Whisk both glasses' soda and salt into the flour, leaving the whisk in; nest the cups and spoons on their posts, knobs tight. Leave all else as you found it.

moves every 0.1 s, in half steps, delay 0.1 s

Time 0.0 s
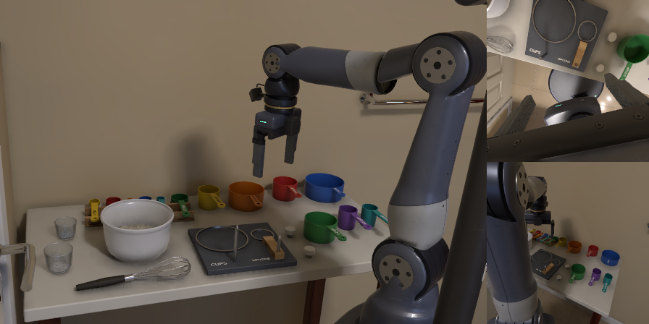C520 R523603523500600501561500579110e586531466

hold
B502504495
B509513483
B517524466
B526535451
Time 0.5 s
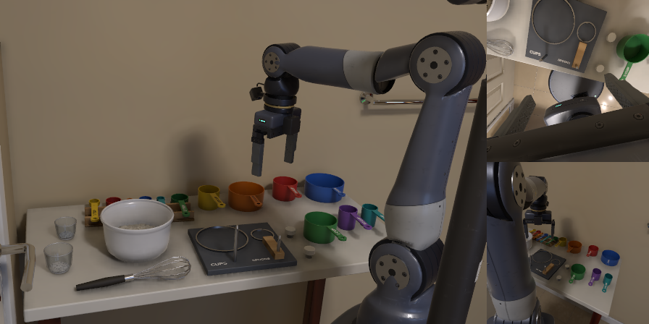C520 R522603524499600501564500577110e584531466

B532543439
B535546434
B535546433
R501500501 B532544437
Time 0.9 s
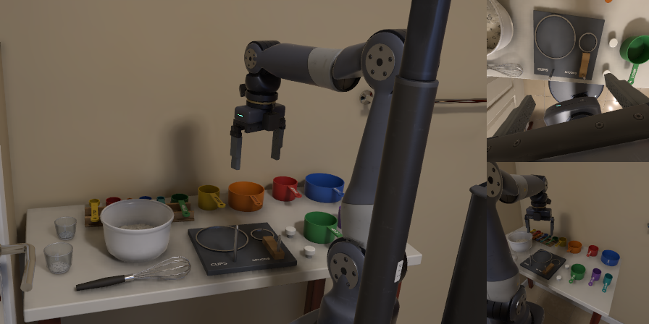C520 R512603533500600501578500562110e559531463

B528538445
B521529459
B513518475
hold
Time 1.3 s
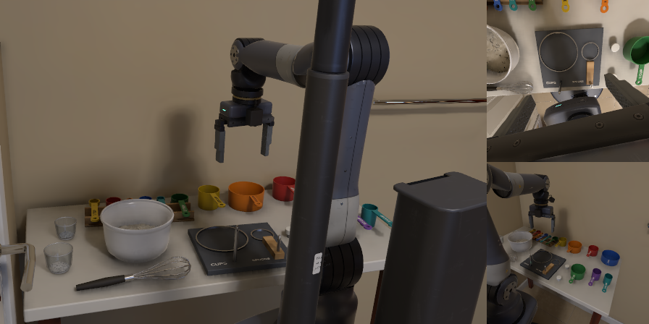C520 R506604539500600501586500552110e544531463

hold
hold
hold
hold
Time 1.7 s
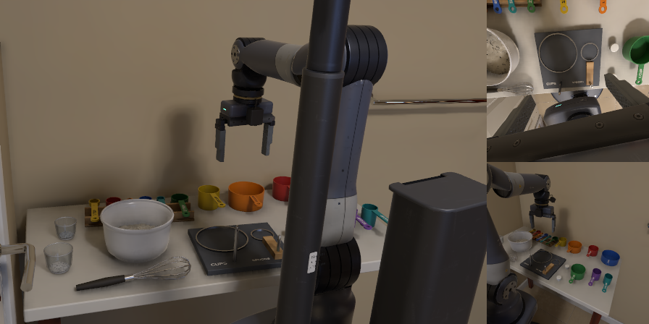C520 R507603539500600501586500552110e544531463

hold
hold
E496503
E476519
E448542
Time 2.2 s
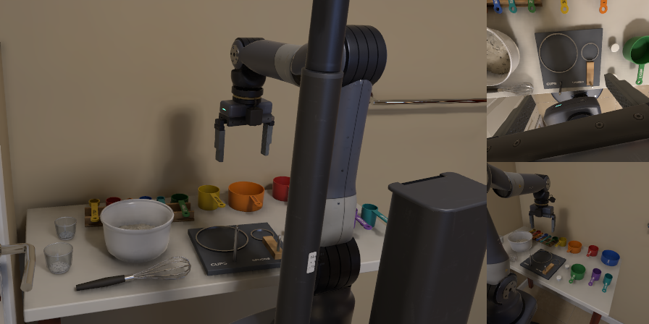C520 R507603539500600501586500552110e544531463

E426560
E423562
E443546
hold
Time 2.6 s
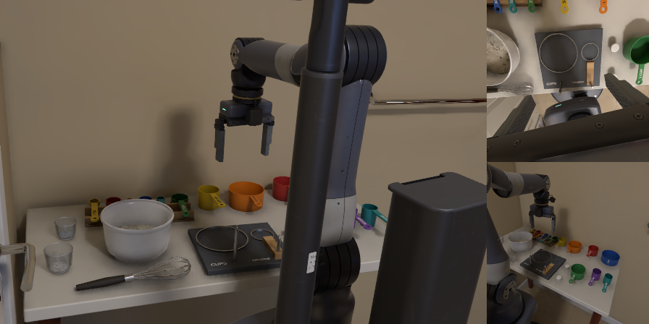C520 R507603539500600501586500552110e544531463

hold
hold
hold
hold
hold
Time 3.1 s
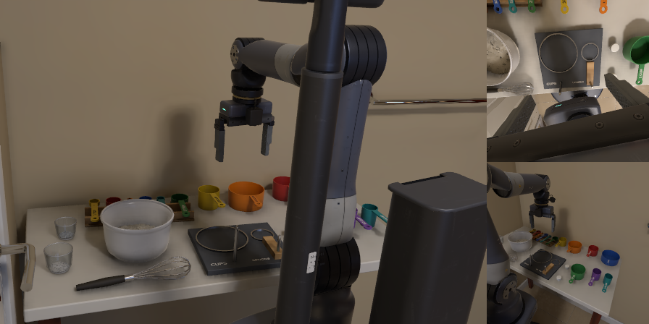C520 R507603539500600501586500552110e544531463

R471510500495508497465
R439522500487518493500
R408532502479528492500
R391538502475532491500
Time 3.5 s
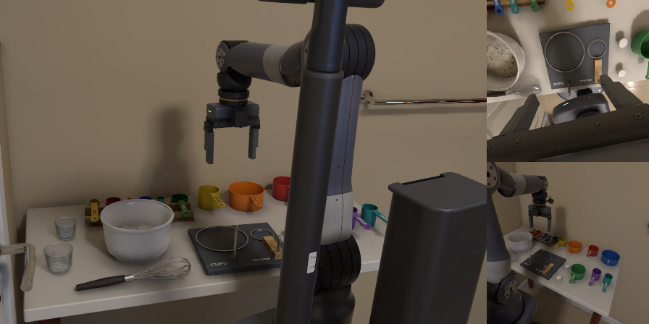C520 R495607539503600492591500540088e538532474

R382542500473534491500
R378540500473536492500
R376540499472536496500
R376540499472536498500
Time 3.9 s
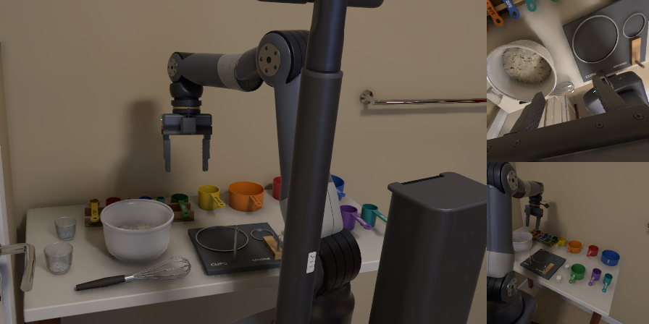C520 R468617539505595470599500515075e519540493

R378538500474536499500
R373538501473536501500
R373538503473536505500
R373540503472536507500
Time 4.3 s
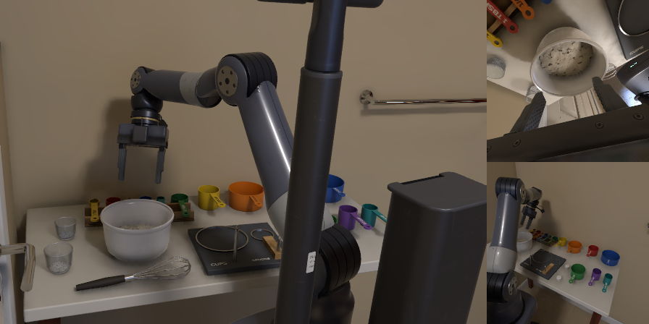C520 R441626539495587452599500489075e502556507

R371538502472536507500
R373538503472536509500
R379544504475536511500
R391552506479532512500
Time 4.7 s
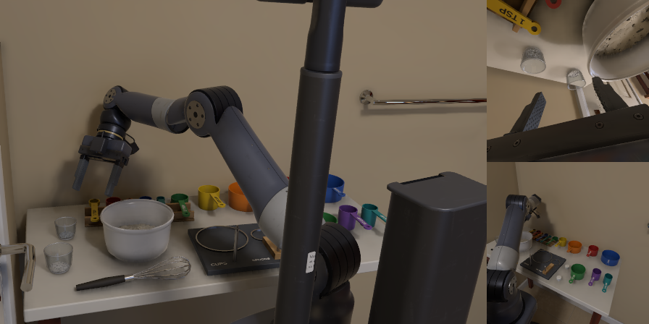C520 R413635539477575439593499464075e488576517

R427558506486522509500
R467556503493512505500
R489532502
hold
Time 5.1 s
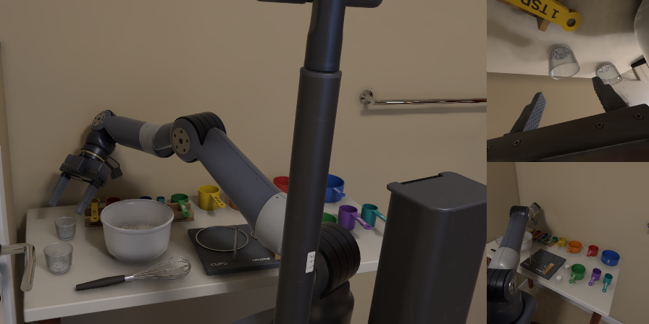C520 R403646540468570436589499454075e483587520

hold
R504498501500500502500
hold
hold
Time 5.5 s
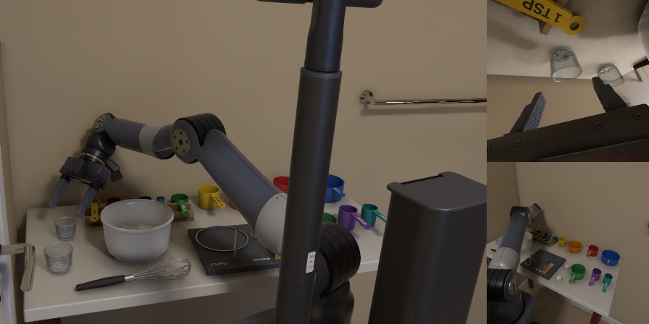C520 R403647540467570436589500454075e483588520

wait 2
R504496499
hold
R504496499
hold
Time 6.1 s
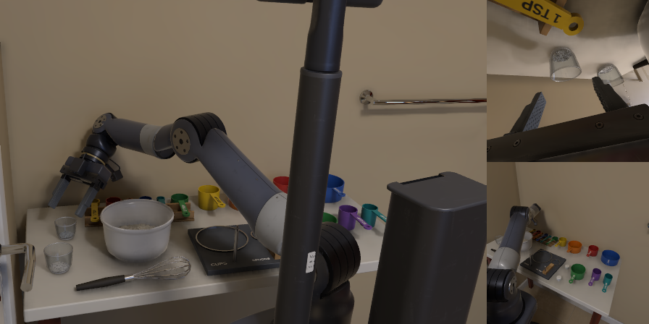C520 R403646540467570436589500454075e483587520

hold
hold
R500518492500500500496
R499538485
R497546485
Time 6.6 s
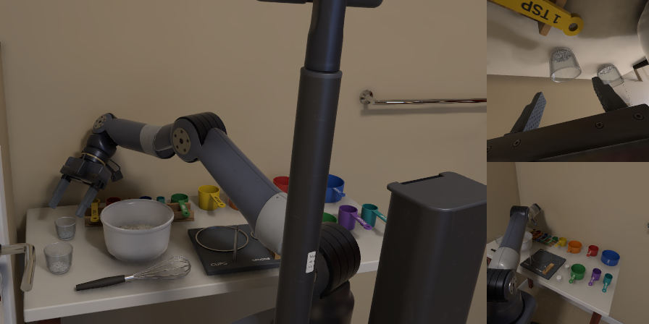C520 R403649539467570436589500454071e483588520

R498540489
R500534492
R503526496
R502512498
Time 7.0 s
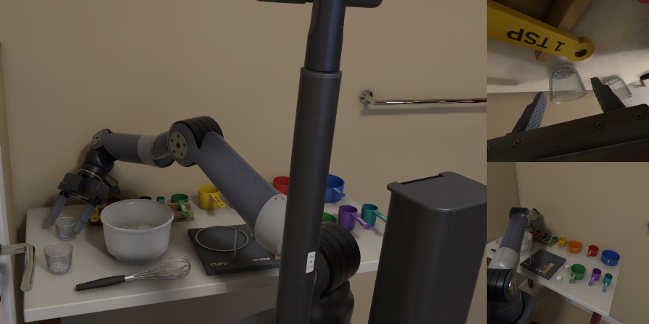C520 R402657537467570436589500454071e482590520

hold
hold
R502498500500500500468
hold
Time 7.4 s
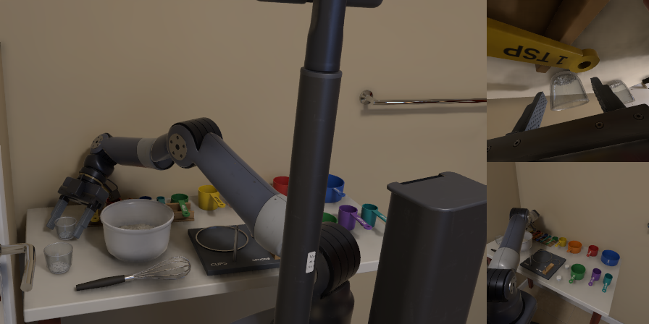C520 R402659537467570436589500454071e481590520

hold
hold
hold
hold
hold
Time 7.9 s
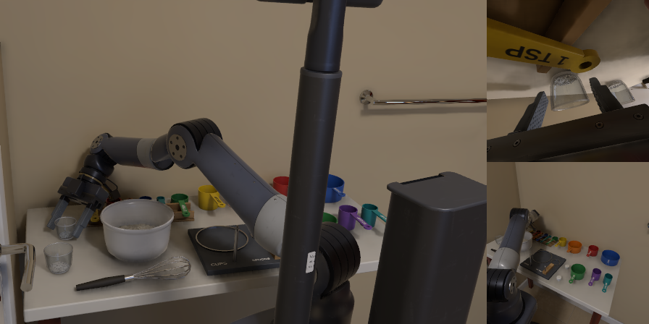C520 R402659537467570436589500454058e481591520

hold
hold
hold
hold
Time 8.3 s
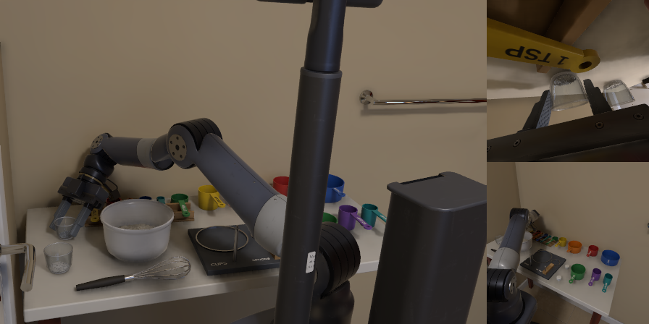C520 R402659537467570436589500454050e481591520

hold
R504480499
R506460499502500500500
R518442500509498498500
R536430501514494493500
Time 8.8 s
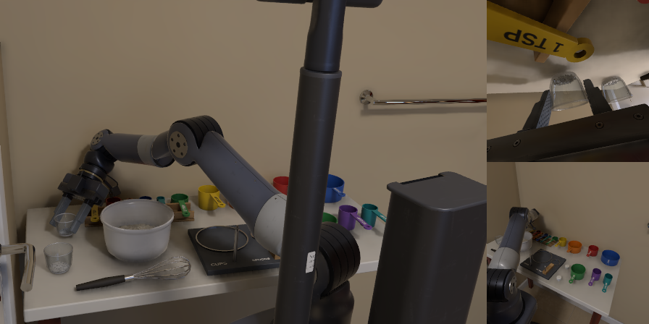C520 R403654537467571437589500454050e483585519

R553424501520490490500
R565424501527486489500
R573430501531484488500
R579438502534484484500
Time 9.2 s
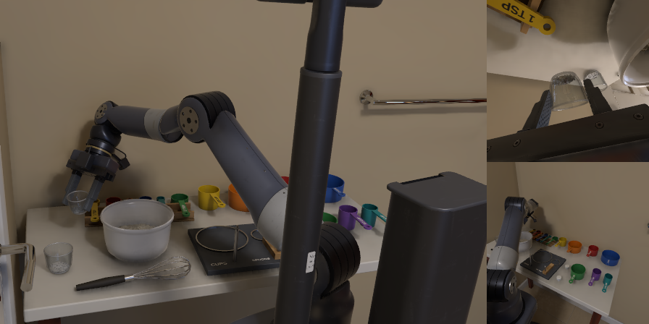C520 R414638537477582448592501461050e491567511

R593458505540480484500
R603480507546478485500
R607494505549478488500
R603500507547478487500
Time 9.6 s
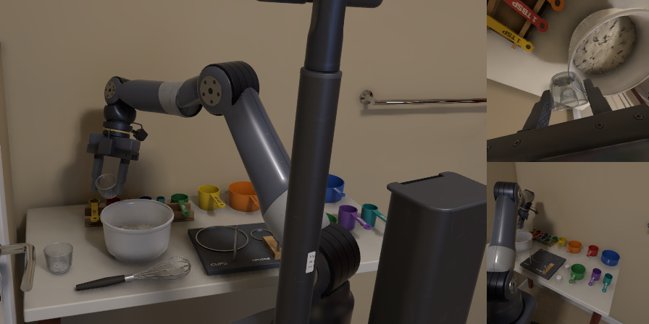C520 R431631538491595470596501473050e499554502

R584504507539482490500
R560508506530486494500
R530508502
hold
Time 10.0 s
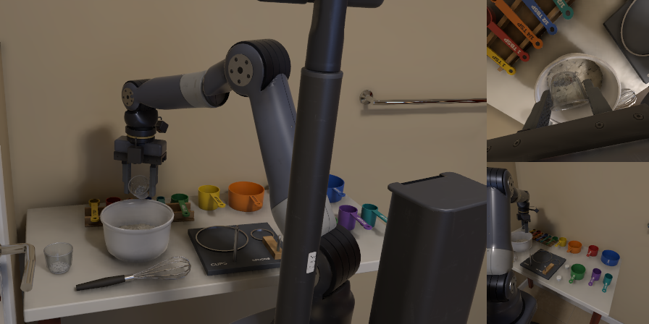C520 R450632540500600499599500487050e512542490

R502500500500500500500
hold
hold
hold
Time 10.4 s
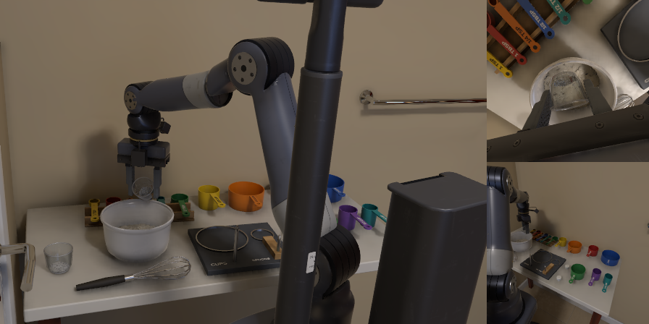C520 R450632540500600500599500487050e512542490

hold
R500500498
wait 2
R502498500
hold
R502500500513500498500
R504502501534500495500
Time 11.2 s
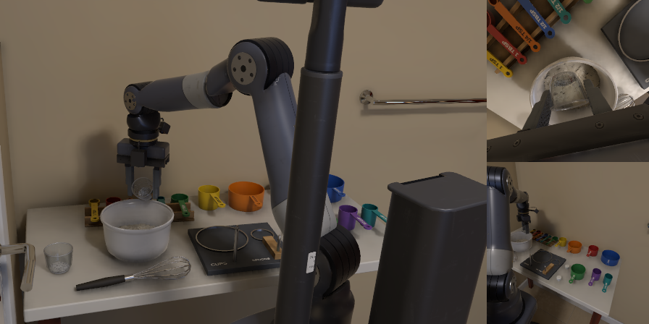C520 R450632540500600500599500487050e511542490

R504500501553500492500
R504496503563500492500
R504492501569500492500
R502486498569500492500
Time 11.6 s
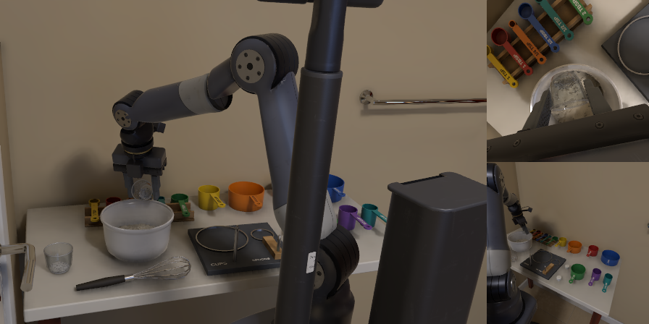C520 R450633540505594533599499487050e513539482

R500484498563498492500
R500484498555498493500
R501486496550500494500
R501486496550500494500
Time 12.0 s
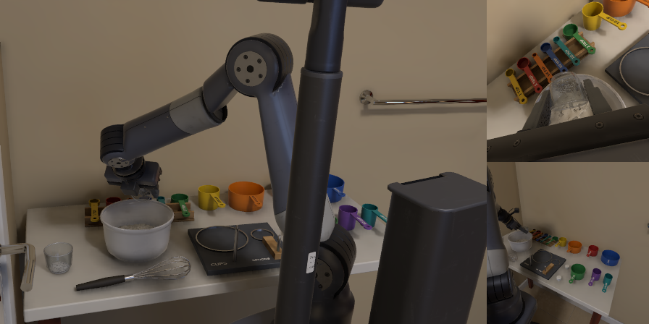C520 R450630539510566575599499487050e508540474

R501486494548500495500
R500488492544500495500
R498490487544500495500
R499492484544500495500
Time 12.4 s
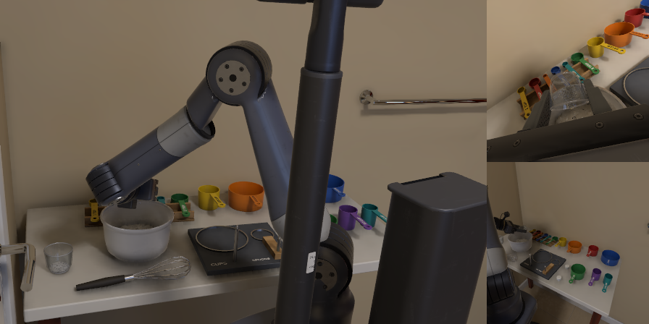C520 R449627537512536593599500487050e498545471

R500492482544500495500
R498492477542500494500
R499492475540500496500
R499494475540500496500
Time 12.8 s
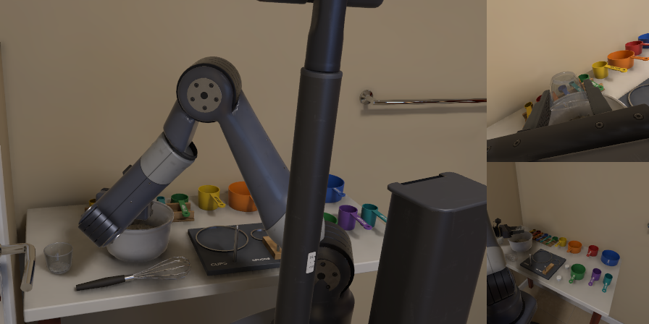C520 R449626532513504599599500487050e486553469

R500496482529500496500
R500498490515500499500
hold
R504500501
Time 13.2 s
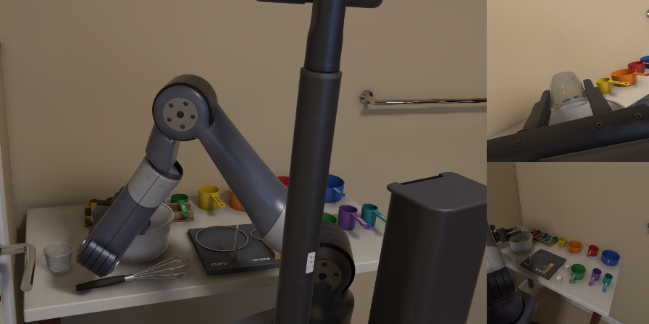C520 R448626529512487598599500488050e481558468

R504502509487502502500
R505502524469502504500
R509504535445500507500
R512512541425500509500
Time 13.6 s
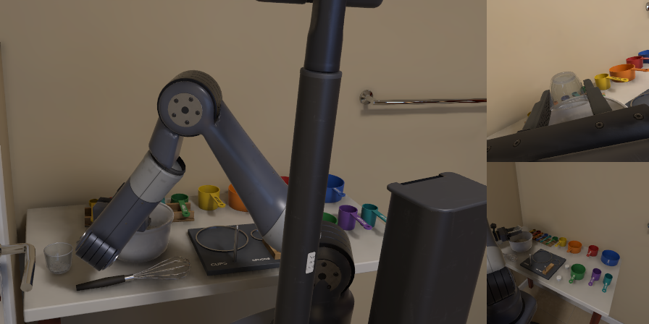C520 R449626532513503599599500487050e489550470

R509516535414500511500
R505518524410500512500
R503518513408500512500
R501520506410500512500
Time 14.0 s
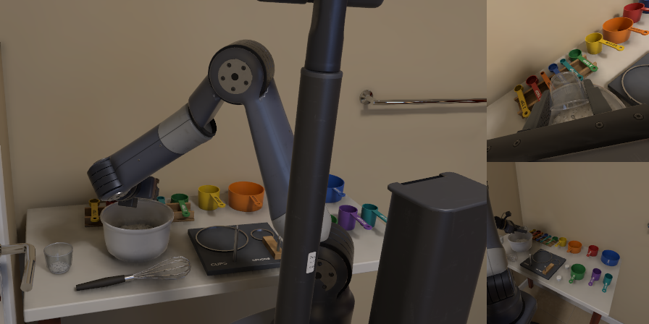C520 R450629539512555583599499486050e506541473

R502518502410500512500
R500512498410500512500
R499502496420500512500
R497498493439498510500
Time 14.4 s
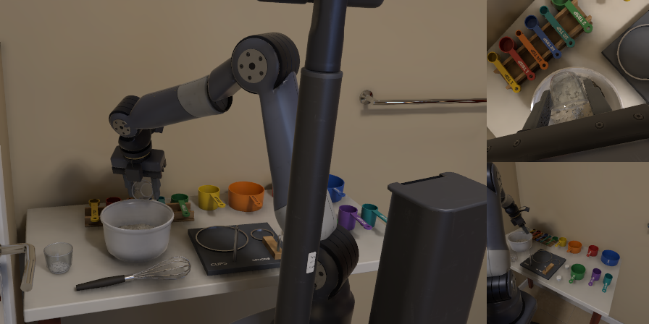C520 R450632540504597524599500486050e513540485

R499498494460498506500
hold
hold
R503498496500500500500
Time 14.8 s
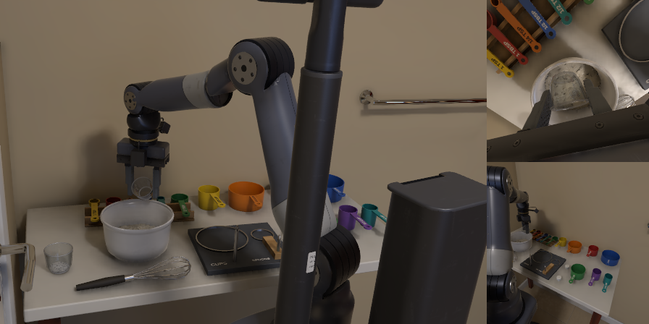C520 R450632540500600500599500487050e512542490

R502498498
R486496497492504500500
R456492495477510503500
R420490494462518509500
